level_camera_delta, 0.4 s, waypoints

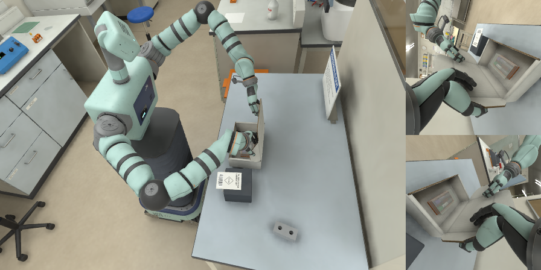R 80 796 538, 41 91 -9, 28 -3 96, 44, tips 12 10 104, 18 67 106, 4 67 105. L 125 794 740, 41 91 -9, 16 3 99, 45, tips 12 -10 104, 18 -68 105, 4 -67 105. Base. Camera 1762, -12 78 61, 99 16 0

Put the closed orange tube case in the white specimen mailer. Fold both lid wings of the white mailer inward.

R498499506507515498498t504502500i500500500m499501501 L495499495493485501499t504498500i500500500m498499500 B500500500
